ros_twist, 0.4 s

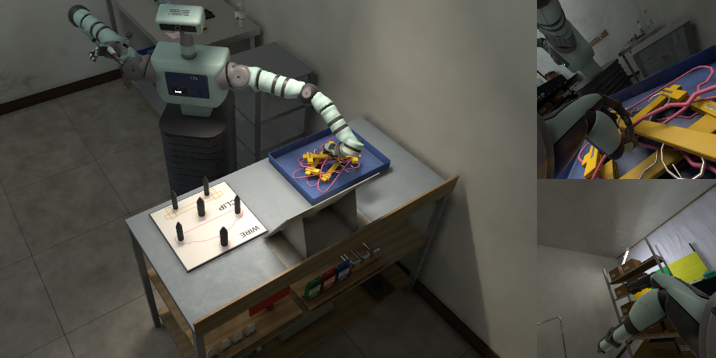R 407 -177 1411, 80 60 -6, 54 -67 51, 81, tips 13 -10 103, 18 89 104, 3 90 105. L 192 650 889, -30 -4 -95, 43 89 -17, 0, tips 15 -31 91, 18 -43 92, 5 -37 54. Base. Camera 1881 590 2349, -71 -9 -69, -14 99 2

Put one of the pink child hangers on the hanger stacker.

right_twist: {linear: {x: 0.000, y: 0.000, z: 0.000}, angular: {x: 0.00, y: 0.00, z: 0.00}}
right_gripper: {position: 0.081}
right_thumb: {thumb_x: 0.000, thumb_y: 0.000, thumb_z: 0.000}
right_index: {index_x: 0.000, index_y: 0.000, index_z: 0.000}
right_middle: {middle_x: 0.000, middle_y: 0.000, middle_z: 0.000}
left_twist: {linear: {x: 0.000, y: 0.000, z: 0.121}, angular: {x: 0.00, y: 0.00, z: 0.00}}
left_gripper: {position: 0.000}
left_thumb: {thumb_x: 0.000, thumb_y: 0.000, thumb_z: 0.000}
left_index: {index_x: 0.000, index_y: 0.000, index_z: 0.000}
left_middle: {middle_x: 0.000, middle_y: 0.000, middle_z: 0.000}
cmd_vel: {linear: {x: 0.000, y: 0.000}, angular: {z: 0.000}}
